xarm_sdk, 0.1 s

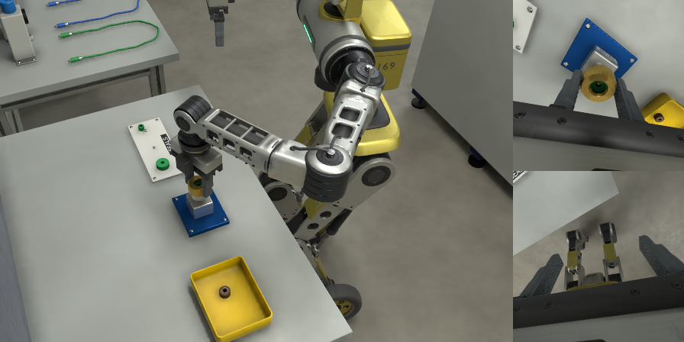R 322 -111 233, 0 0 -100, 0 -100 0, 110. L 418 294 98, 0 0 -100, -61 79 0, 46. Base. Camera 456 1141 1054, -13 -67 -73, -99 17 2
right.set_servo_cartesian([322.4, -111.4, 232.8, -179.9, 0.0, 0.0])
right.set_gripper_position(850)
left.set_servo_cartesian([417.8, 294.5, 97.8, -179.8, 0.1, -142.5])
left.set_gripper_position(357)
base.move(0.0, 0.0, 0.0)

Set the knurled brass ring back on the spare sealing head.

right.set_servo_cartesian([322.9, -111.7, 232.6, -179.9, 0.0, 0.0])
left.set_servo_cartesian([418.0, 294.4, 95.9, -179.8, 0.1, -169.7])
left.set_gripper_position(267)
